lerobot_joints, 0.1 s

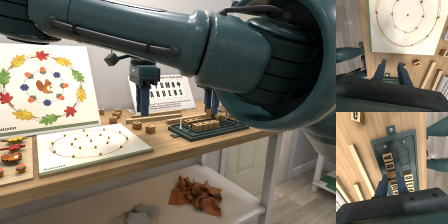R joints 93 19 -86 100 -87 94 -10, 417 -17 60, 1 0 -100, -100 -2 -1, 23. L joints 112 58 -103 116 -78 90 -42, 404 243 92, 1 1 -100, 99 -15 1, 32. Torso joints 275. Base. Camera -133 480 234, 83 -49 -25, -51 -86 2
{"right_j1.pos": 92.8, "right_j2.pos": 18.7, "right_j3.pos": -86.4, "right_j4.pos": 99.7, "right_j5.pos": -87.1, "right_j6.pos": 94.0, "right_j7.pos": -10.1, "right_grip.pos": 21, "left_j1.pos": 112.3, "left_j2.pos": 57.7, "left_j3.pos": -103.3, "left_j4.pos": 115.5, "left_j5.pos": -77.6, "left_j6.pos": 90.3, "left_j7.pos": -42.1, "left_grip.pos": 29, "t1.pos": 274.9, "forward.pos": 0.0, "left.pos": 0.0, "turn_left.pos": 0.0}

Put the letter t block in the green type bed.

{"right_j1.pos": 90.9, "right_j2.pos": 19.7, "right_j3.pos": -86.1, "right_j4.pos": 98.7, "right_j5.pos": -86.4, "right_j6.pos": 92.7, "right_j7.pos": -12.0, "right_grip.pos": 0, "left_j1.pos": 112.3, "left_j2.pos": 57.7, "left_j3.pos": -103.3, "left_j4.pos": 115.5, "left_j5.pos": -77.6, "left_j6.pos": 90.3, "left_j7.pos": -42.1, "left_grip.pos": 29, "t1.pos": 274.9, "forward.pos": 0.1, "left.pos": 0.0, "turn_left.pos": 0.0}
